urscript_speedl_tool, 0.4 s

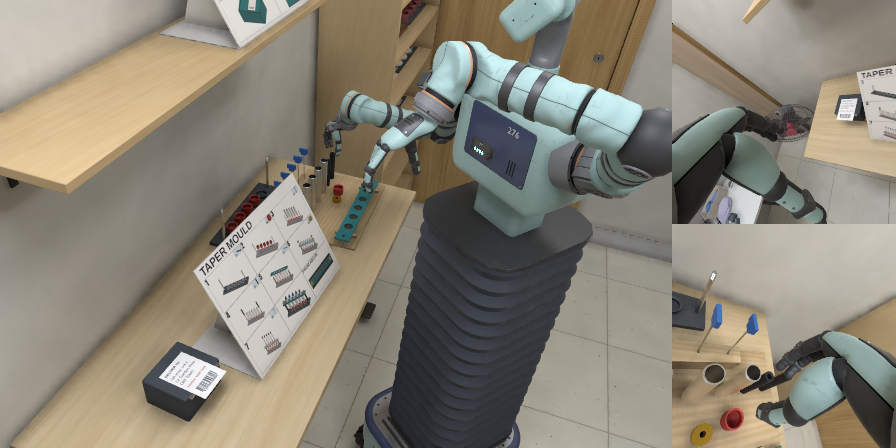R 33 887 1523, -1 100 -2, -46 2 89, 41, tips 12 13 105, 18 66 106, 4 67 105. L 118 515 801, 0 100 0, 86 0 51, 81, tips 13 10 103, 18 -89 104, 3 -90 105. Base. Camera 1067, 3 61 79, 100 -5 0

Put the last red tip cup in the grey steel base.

speedl(in_tool([-0.063, -0.004, 0.189, -0.04, -0.03, 0.02]), a=5) # right
rq_move(125) # right
set_thumb([0.000, 0.000, 0.000]) # right
set_index([0.000, 0.000, 0.000]) # right
set_middle([0.000, 0.000, 0.000]) # right
speedl(in_tool([-0.001, 0.002, -0.001, 0.00, 0.00, 0.00]), a=5) # left
rq_move(0) # left
set_thumb([0.000, 0.000, 0.000]) # left
set_index([0.000, 0.000, 0.000]) # left
set_middle([0.000, 0.000, 0.000]) # left
set_base([0.000, 0.000, 0.000])
